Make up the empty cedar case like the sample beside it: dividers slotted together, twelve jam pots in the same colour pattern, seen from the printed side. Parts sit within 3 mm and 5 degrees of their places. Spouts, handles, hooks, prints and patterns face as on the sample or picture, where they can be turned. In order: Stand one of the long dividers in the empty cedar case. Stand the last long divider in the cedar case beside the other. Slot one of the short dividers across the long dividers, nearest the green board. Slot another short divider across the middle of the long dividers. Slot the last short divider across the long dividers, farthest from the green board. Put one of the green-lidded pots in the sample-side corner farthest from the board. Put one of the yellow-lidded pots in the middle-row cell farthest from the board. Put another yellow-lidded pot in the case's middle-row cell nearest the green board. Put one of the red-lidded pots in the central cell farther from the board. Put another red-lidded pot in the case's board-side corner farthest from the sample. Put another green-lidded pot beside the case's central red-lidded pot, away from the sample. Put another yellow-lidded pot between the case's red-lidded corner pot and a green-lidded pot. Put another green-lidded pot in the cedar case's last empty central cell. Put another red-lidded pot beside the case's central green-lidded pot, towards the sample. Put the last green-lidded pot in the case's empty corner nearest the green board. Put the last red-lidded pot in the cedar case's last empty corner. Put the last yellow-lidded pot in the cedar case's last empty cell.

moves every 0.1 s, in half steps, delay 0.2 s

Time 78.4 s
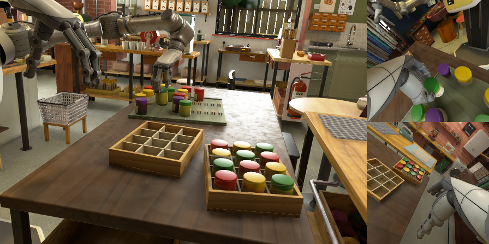C518 R448526391500600500598500480104t509490633i525612635m506613635r489613631e364514346 L485561538500600500543500590037t514478634i526424635m507426635r489456563e423511601

L505494425500462500500t501483497m500507498e509492483
L506496415498462499500t501484497r500498499e515490475
L506498408498462499500t501484497e519490467
L508498408499462498500t500484497e520488463
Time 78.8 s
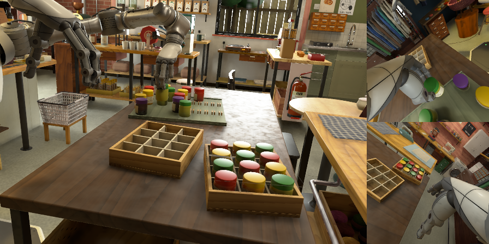C518 R448526391500600500598500480104t509490633i525612635m506613635r489613631e364514346 L487556525499600501517499599037t514478634i525424635m506426635r489455561e423508599

L508500408499462498500t500484497e521488458
L507498406499464498500t500484496e521484452
L507498406499464498500t500484496e521482446
L507498406499462496500t500484496e520478442
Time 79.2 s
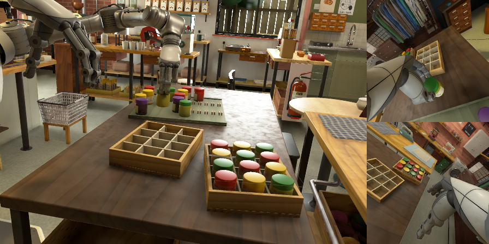C518 R448526391500600500598500480104t509490633i525612635m506613635r489613631e364514346 L489556506499600501489499599037t514478634i525424635m507426635r489453560e427504592

L507500406497462497500t500484497e520478435
L507498406498462499500t500484497
L508498408499462498500t500484497
L508498408499462498500t500484497
